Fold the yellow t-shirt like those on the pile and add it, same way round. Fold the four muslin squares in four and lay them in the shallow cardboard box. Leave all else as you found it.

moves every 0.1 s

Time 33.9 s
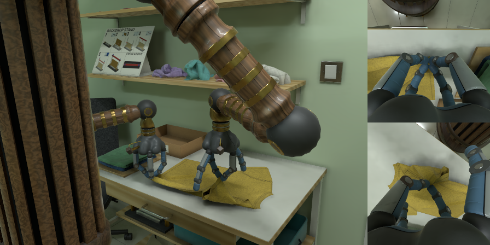C515 R529623512500600499439501580000t500490674i616500677m500507673r384500677e555548412 L460639556500600500401500487005t500512675i513500674m501488674r487500674e361572523

R514509520 L503498504
R513509518 L503499504
R512509517 L503500504
R511510515 L502500503
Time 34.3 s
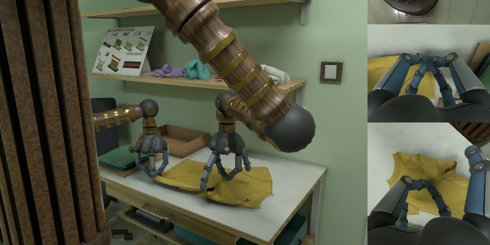C515 R535628521500600499439501580000t500490674i616500677m500507673r384500677e556549420 L461639558500600500401500487005t500512675i513500674m501488674r487500674e364573522

R510512514 L502500503
R509513514 L502501504
R509513513 L502501504
R509514513 L502501503
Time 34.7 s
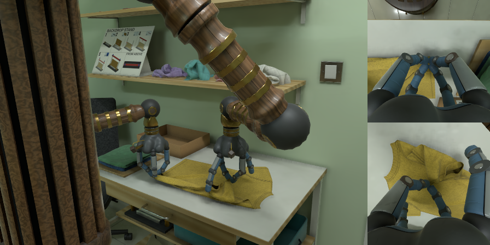C515 R540634527500600499439501580000t500490674i616500677m500507673r384500677e555550426 L463640560500600500401500487005t500512675i513500674m501488674r487500674e366573521

R508514511 L501502502
R507512509 L501502502
R505508506 L501501502
R502506504 L501500501
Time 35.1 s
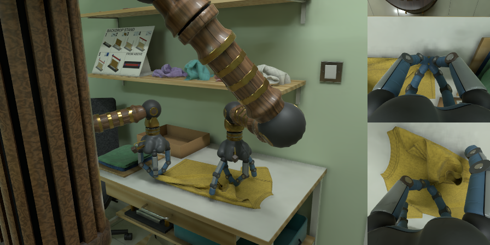C515 R544639532500600499439501580000t500490674i616500677m500507673r384500677e555551430 L464641562500600500401500487005t500512675i513500674m501488674r487500674e367574521

Rm500479485 L500500500
R500500500
hold
Rt500515490
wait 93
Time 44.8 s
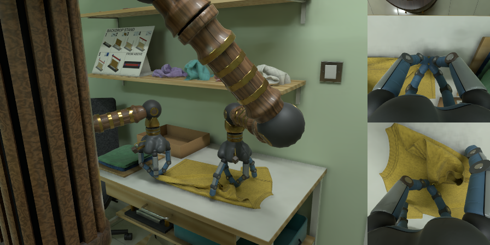C515 R544640532500600500439500580000t500489675i616500677m500506673r384500677e554551431 L464641562500600500401500487005t500512675i513500674m501488674r487500674e368574520

R501499502
R503499504 L500499501
R505499506
R506499508 L501500501
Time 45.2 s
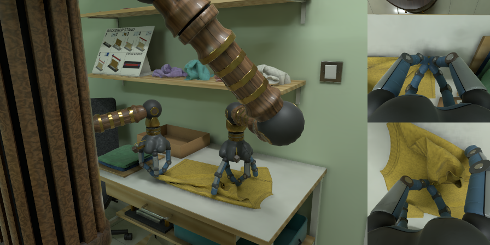C515 R546640535500600500439500580000t500489675i616500677m500506673r384500677e555550432 L464641562500600500401500487005t500512675i513500674m501488674r487500674e368574520

R507499509 L501500502
R507499509 L501500502
R507499508 L501499502
R507499508 L501499502
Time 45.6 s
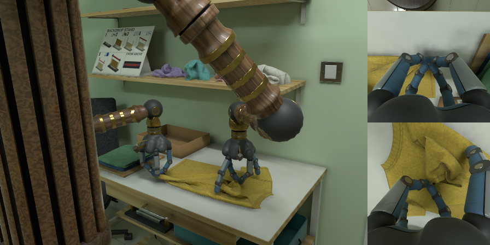C515 R549640539500600499439501580000t500489675i616500677m500506673r384500677e556549437 L465641563500600500401500487005t500512675i513500674m501488674r487500674e370574520

R506499508 L500499502
R505499507 L500500501
R504499505 L500500501
R503499503
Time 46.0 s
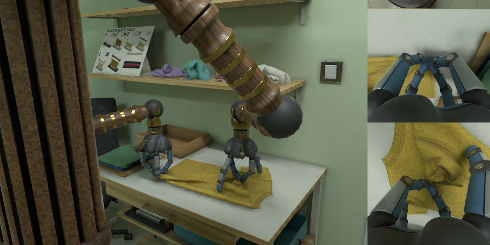C515 R552640542500600499440500580000t500489675i616500677m500506673r384500677e556548440 L465641564500600500401500487005t500512675i513500674m501488674r487500674e371574519

hold
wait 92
Rt500515490m500481486
Rt500514491m500481487
Rt500510494i499500500m500486491 L500500500i477500484r522500485
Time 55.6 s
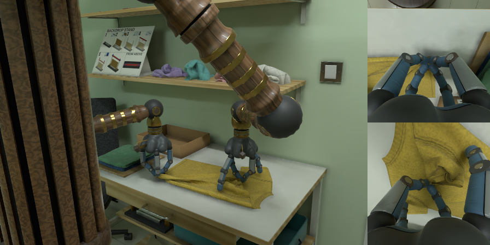C515 R552640542500600500439500580000t500489675i616500677m500506673r384500677e556548440 L465641564500600500401500487005t500512675i513500674m501488674r487500674e371574519

R500499499t500508495m500490494 Lt500486491m499522485
Rt500507496i503500499m500492495r498500499 Lt500489494i482500489m499517490r517500490
Rt500501499i513500494m500500499r486500493 Lt500492495i486500491m499513492r513500492
Rt500493502i522500488m500511504r479500488 L500500500t500493496i488500493m499511493r511500493
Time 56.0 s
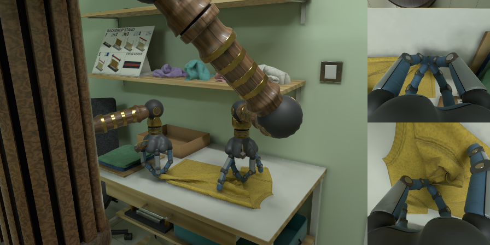C515 R552640542500600500439500580000t500488676i623500673m500507673r376500673e556548440 L466641564500600500401500487005t500512675i513500675m501487675r487500674e371574519

Rt500490503i521500486m500515506r476500484 Lt500499499i496500498m499504498r504500498
Ri516500489 L500500500t500506503i505500503m499494503r495500503
Ri511500491r489500491 Lt500509503i509500504m500491504r492500504
Rt500496501m500505501 Lt500512503i513500504m500488504r488499504
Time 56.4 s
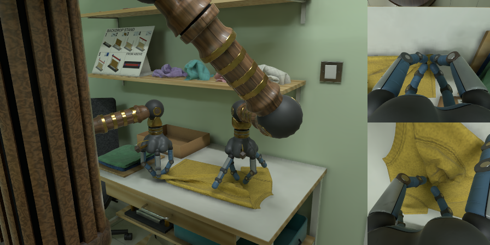C515 R552640542500600500439500580023t500478679i644500660m500521679r356500659e556548440 L466641564500600500401500487019t500520678i519500678m500481678r481500677e372575519

Rt500497500i502500498r497500498 L500500500t500507501i508500502m500492502r492500502
R499500500t500496500m500505500 L500500501t500505501i506500501m500494501r494500501
R500500501t500497500i503500497 L501500502t500502500i503500500
R501499501t500496500i505500496m500504500 L502501503t500504500i505500500m500495500r495500500
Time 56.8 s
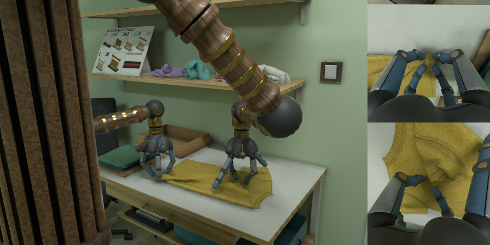C515 R552640542500600500439500580033t500474679i642500661m500526679r354500657e556548440 L467641565500600500401500487033t500527679i526500679m500474679r474500679e373575518

R501499501t500496500m500504500 L503501504
R501499501t500496500m500504500 L503500504t500504500i504500500m500496500r496500500
R501499501i503500497 L503499505t500502500
R501498502 L504499506
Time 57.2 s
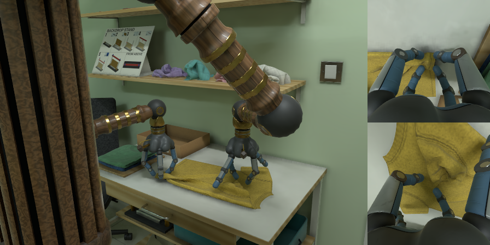C515 R553640543500600500439500580041t500469679i645500659m500530679r354500658e557548441 L468642568500600500401500487041t500531679i530500679m500470679r469500679e377575517

R501497502 L506499507
R502497502 L507499509
R502496503 L508499510
R502495503 L508499510
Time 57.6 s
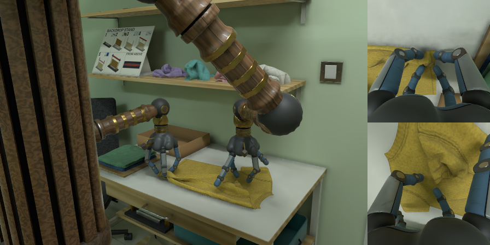C515 R554639545500600500439500580042t500469679i644500660m500531679r354500658e557547442 L472642572500600500401500487041t500531679i531500679m500470679r469500679e385576513

R502496503 L507498510
R502497502 L506498508
R501497501 L504499506
R500497501 L502499504
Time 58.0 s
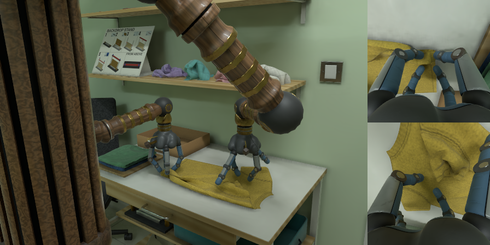C515 R555638545500600500439500580042t500469679i644500660m500531679r354500658e558546443 L475641576500600500401500487041t500531679i531500679m500470679r469500679e395576508

hold
hold
hold
hold
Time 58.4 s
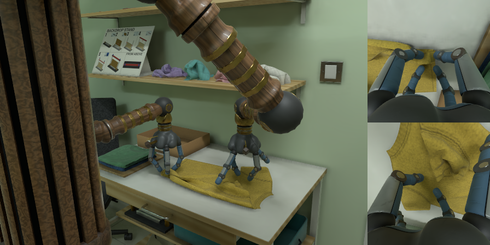C515 R555638546500600500439500580042t500469679i644500660m500531679r354500658e558546444 L475641576500600500401500487041t500531679i531500679m500470679r469500679e396576508

R499495499 L499495500
R498490498 L499490501
R497486498 L499485502
R497483497 L499482502
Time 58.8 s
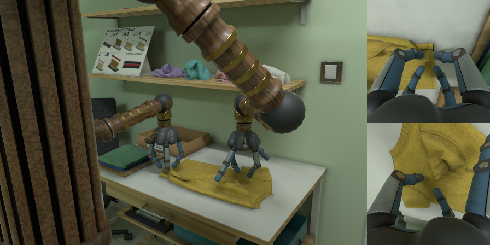C515 R555633545500600500439500580042t500469679i644500660m500531679r354500658e559546442 L475636577500600500401500487041t500531679i531500679m500470679r469500679e397576507

R498480497 L500481502e518498491
R498481497 L499480503e519498490
R497483498 L499482502
R497485498 L499485502
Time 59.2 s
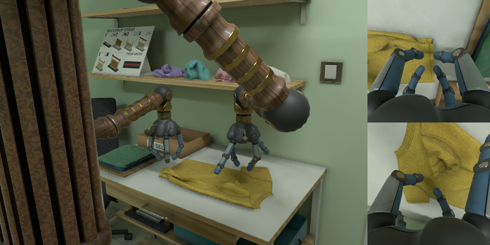C515 R554625544500600500439500580042t500469679i644500660m500531679r354500658e560544441 L475628578500600500401500487041t500531679i531500679m500470679r469500679e402576505

R498489499 L499489501
R498492499 L499492501
R498495499
hold
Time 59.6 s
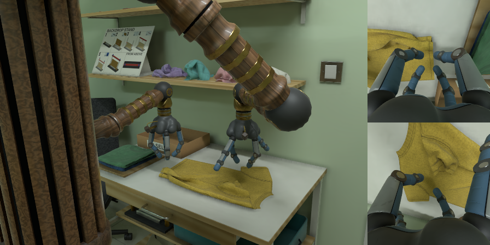C515 R554623544500600500440500580042t500469679i644500660m500531679r354500658e561544440 L475625579500600500401500487041t500531679i531500679m500470679r469500679e405575504

L498499499
hold
Lt500501500i501500500m500499500r499500500
Lt500512504i517500505m500488504r483500505
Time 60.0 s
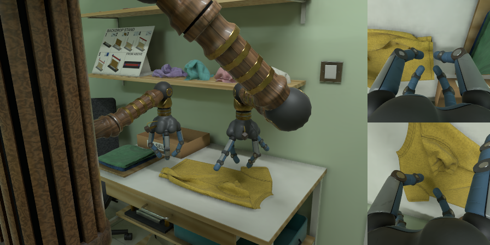C515 R554623544500600500439500580042t500469679i644500660m500531679r354500658e561544440 L475625579500600500401500487043t500532679i532500679m500469679r468500679e405575504

Lt500532506i556500506m500463507r454500508
Lt500559504i584500495m500438503r415500495
Lt500562497i585500480m500437496r414500482
Lt500544494m500455493r434500473
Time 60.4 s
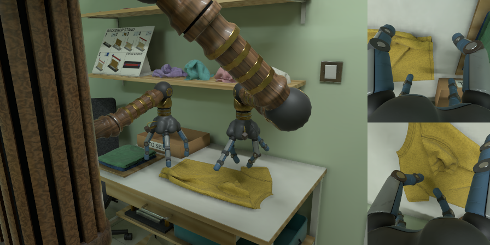C515 R554623544500600500439500580042t500469679i644500660m500531679r354500658e561544440 L475625579500600500401500487174t500598683i622500674m500404683r378500675e405575504

Lt500519494m500478494
Lt500507497i515500489r486500489
Li511500491r494500495
Li509500493r496500496
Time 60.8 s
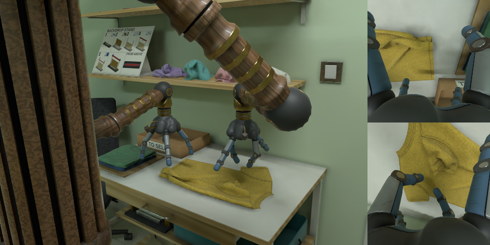C515 R554623544500600500439500580042t500469679i644500660m500531679r354500658e561544440 L475625579500600500401500487195t500610679i643500660m500391679r357500660e405575504

Lt500499500m500501500
Lr497500497
R498500500500501500500 L499500499500501500500t500496500m500503500r497500497
L499500499500502500500t500496501i499500501m500504501r497500497
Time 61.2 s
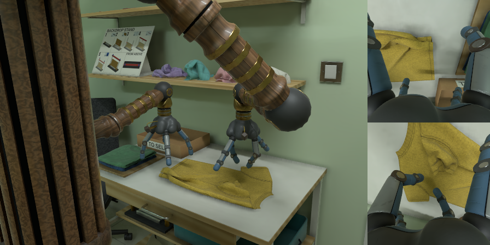C515 R554623544500600500440500580042t500469679i644500660m500531679r354500658e561544440 L475625579500600500401500488194t500607679i646500657m500393679r358500661e405575504

R499500499500501500500t500501500m500499500 L499499499500503500500t500491503i497500503m500512504r500500499
R499500499500502500500 L499499498500503500500t500497500i500499500m500503500r496500496
R498501499500502500500 L499500498500503500500t500496501i499500501m500507502r496500497
R498501499500502500500 L499500498500503499500t500503499i501500499m500496498r494500494
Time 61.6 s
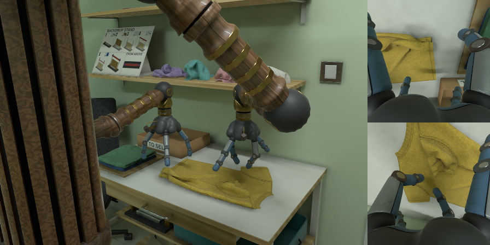C515 R554623543500600500442500582040t500470679i644500660m500530679r354500658e561544440 L475625578500600500400500493181t500601680i645500658m500400681r358500661e405575504

L498500499500503499500t500499499m500500498
R498500499500501500500 L498500499500503500500t500498499i501500499
R498500499500502499500 L499500499500502500500t500495499m500502499
R499501499500502499500 L499500498500502500500t500495500m500504500
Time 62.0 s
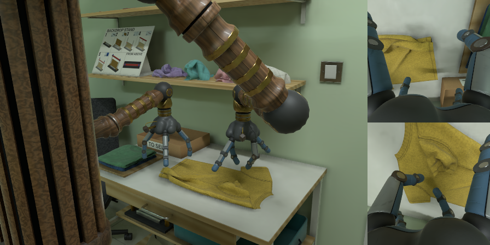C515 R553624543500600500444500583040t500470679i644500660m500530679r354500658e560545440 L475625578500600500400500497178t500598679i644500659m500401679r355500657e404576504

R499501499500502500500t500501500i502500498m500499500 L498500498500503500500m500505500
Ri503500497 L498499498500503500500t500498500m500505500
R498500499500501500500 L499499499500503500500t500496500m500504500
R498500499500502500500i504500496 L499500499t500498500m500505500
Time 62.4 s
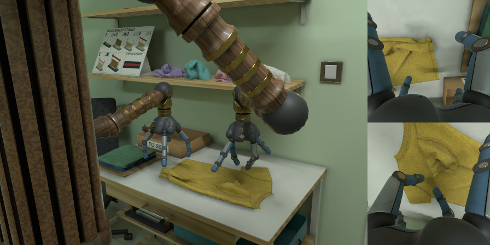C515 R553625543500600500446500584038t500471679i643500660m500529679r354500658e559546439 L475625577500600500400500502168t500594679i644500659m500406679r354500657e403576505

R498501499t500501499i503500497m500498499 L499501498500502500500t500496500m500505500
R498501500500501500500t500501500i504500496m500499500 L499500498500503500500t500498500m500505500
R498501500500502500500 L499500499500503499500t500495500m500505500
R498500499 L498500499500503499500t500492500m500505500
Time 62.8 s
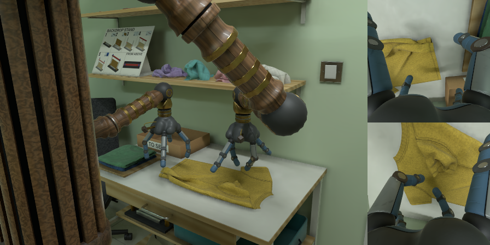C515 R553625543500600500449500586036t500472679i643500660m500528679r354500658e559546439 L475626577500600500400500506157t500589679i644500659m500413679r354500657e402576505

R498500499500502499500i503500497m500499500 L498500498500503500500t500495500m500505500
R498501499i505500496 L498500498500503500500t500494500m500505500
R498501499500501500500 L499500498500502500500t500497500m500505500
R499501499500502500500i503500497 L499500499500502500500t500494500m500505500
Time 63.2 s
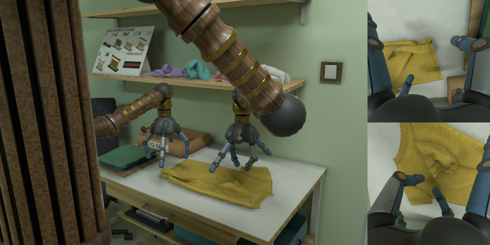C515 R553626542500600500451500587035t500472679i646500657m500527679r354500658e558547439 L476626576500600500400500510144t500582679i644500659m500419679r354500657e401576505

R498501499500502500500t500501500m500499500 L498500499500503500500t500497500m500505500
R498501499500502500500 L498500499500503500500m500505500
R498501499 L498500498500503500500t500497500m500505500
R499501499500501500500 L498501498500503500500t500498500m500505500
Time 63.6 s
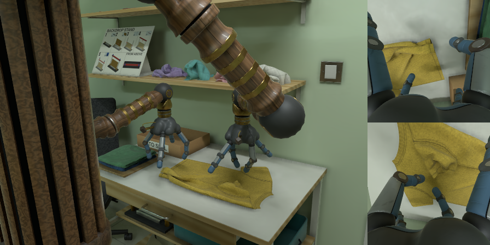C515 R552627542500600499453500588034t500473679i646500657m500527679r354500658e557548439 L475626576500600500401500515134t500578679i644500659m500424679r354500657e400576506

R499501499500502500500t500501500m500499500 Lt500495500m500505500
R498501499m499500500 L499500499500502500500t500501500m500503500
R498501499501501500500 L499500498500503499500t500494499i499500501m500512499r502500502
R498500499501502500500 L499500498500503499500t500498500i502500498m500502500r499500500
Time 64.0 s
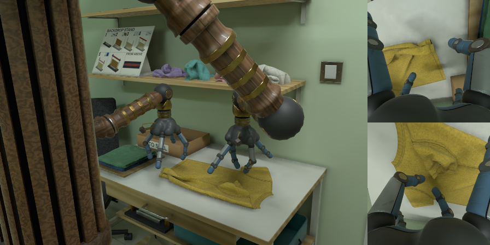C515 R552628542500600500455500589033t500474679i646500657m500526679r354500658e556549438 L475627575500600500402500518122t500574679i644500660m500433678r355500658e399576506

R498500499500502500500 L498500499500503500500t500493500i502500498m500505500r499500500
R498501499m501500500 L498500499500503500500
R498502499500502500500 L499501498500502500500t500493500m500505500
R498502498 L499501498500502500500m500504500
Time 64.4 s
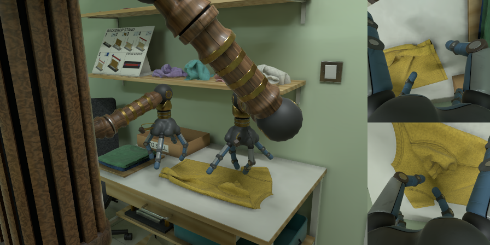C515 R552629542499600500458500591033t500474679i646500657m500526679r354500658e556549438 L475627575500600500403500522112t500567679i643500660m500436679r354500657e398576507

R498501498500502499500m500499500 L498500499500503500500t500495500m500505500
R498500499t500504499i497500503m500495498r502500501 L498500499500503500500t500495500m500504500
R498501499500501500500t500501500i500500501m499500500r501500500 L498500499500503500500t500495500m500505500
R499502499500502500500m500500501r499500499 L498501498500503500500t500495500m500505500
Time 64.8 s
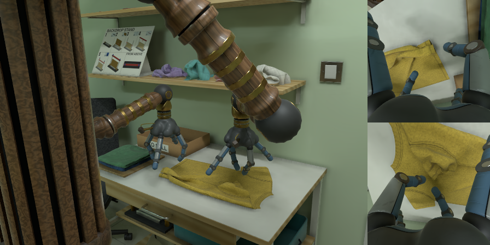C515 R551630541500600500460500592029t500476678i646500658m500524678r356500659e555550437 L475627575500600500404500527101t500561679i643500660m500441679r354500657e398576507

R499501499500502500500t500499500m500501500 L499501498500503500500t500495500m500505500
R498501499500501500500m500500501 L499500499500503500500t500495500m500505500
R498501499500502500500 L498500499500503499500t500495500m500505500
R498501499500502500500 L498501498500503499500t500495500m500504500
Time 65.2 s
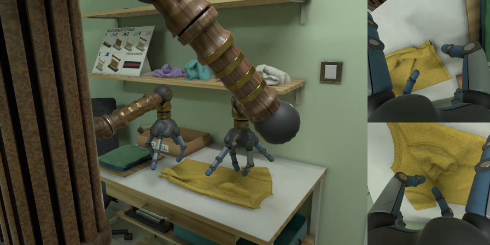C515 R551630541500600500463500593030t500475678i645500658m500525679r354500657e554551437 L475628574500600500405500532089t500555679i643500660m500447679r354500657e397576507

R498501499500502500500t500499500m500499499e501499502 L498501498500503500500t500495500m500505500
R498501499500502500500t500501500m500499499 L499501499500504500500t500495500m500504500
R498501499500502500500 L499501499500504500500t500494498i501500499m500508498r502500501
R498502498500503500500 L498501498500504500500t500486496i498500501m500519494r505500504
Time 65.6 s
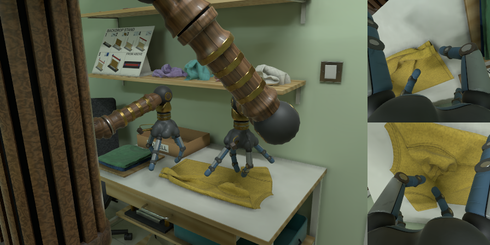C515 R551631541500600500466500594028t500476678i645500658m500524679r354500657e554551437 L475629574500600500407500537074t500548678i643500661m500454678r356500659e396576508

R498502498500503500500m500499500 L498501498500504500500t500496500i503500497m500503500r499500499
R497502499500502500500t500502499i499500500m500496498r502500501 L498502499500504500500t500499502m500500503
R498501499500502499500t500501500i501500499m500499500r501500500 L498502499500504500500t500502501i506500495m500499502r499500499
R498501499500502499500t500502500i501500499m500497499r501500501 L498502498500504500500t500491497i501500499m500514496r506500505
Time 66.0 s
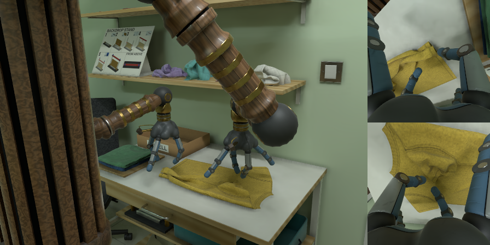C515 R551632540500600500469500595025t500477678i643500661m500522678r355500658e552552436 L475630573500600500410500543064t500543678i643500660m500459678r355500658e395576508

R498502499500502500500t500500501m500501501r498500499 L498502498500504500500t500496500i504500496m500503500r499500500
R498502498500502500500t500501499m500498499r500500501 L498502498500503500500i503500497m500500502
R498502498500503500500t500500501i504500496m500501501r499500500 L498502498500503499500t500500502m500499503
R498502499500503500500 L499502499500504499500t500497501m500502501
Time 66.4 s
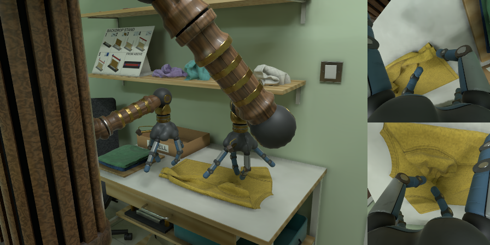C515 R550634540500600500473500596024t500478679i643500660m500522678r354500657e551553436 L474631573500600500412500548056t500539679i646500658m500463679r355500658e393576509

R498502499500502500500t500499501i503500497m500502501 L499502499500504500500t500496501m500505500
R498502498500502500500t500501500i504500496m500500501 L498503499500504500500t500495500
R498502498500502500500 L498503498500504500500t500495500m500505500
R498502499500502500500m500499500 L498503498500504500500t500494500m500504500
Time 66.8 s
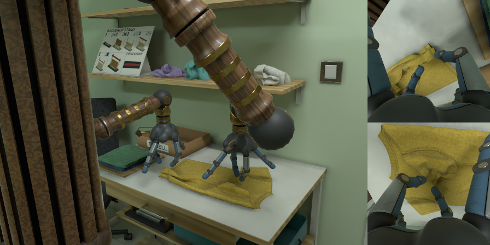C515 R550635539499600500476500597024t500478679i643500660m500523679r354500658e550554435 L474632572500600500416500554044t500532679i646500657m500468679r354500657e392576509

R498502499500503500500 L498502498500504500500t500494498i498500502m500508497r502500502
R498502498 L498502499500504500500t500487494i493500506m500519491r506500505
R499502498500502499500 L498503499500504500500t500496500i501500500m500504500r499500500
R499502499500503499500 L498503498500504499500
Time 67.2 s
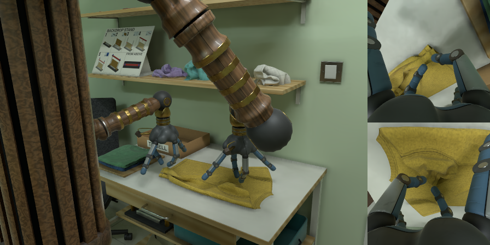C515 R549636539500600500480500598024t500479679i643500660m500522679r354500658e549555435 L474634572500600500419500559025t500524677i643500660m500479676r356500659e391576510

R498502499m500499500 L499503498500504499500t500502503m500496504
R497502498500502500500 L499503498500503500500t500497501m500501502
R498501498500502500500 L498502499500503500500t500496498i498500502m500506497r502500501
R498501499 L498501499t500488494i494500505m500517491r507500506
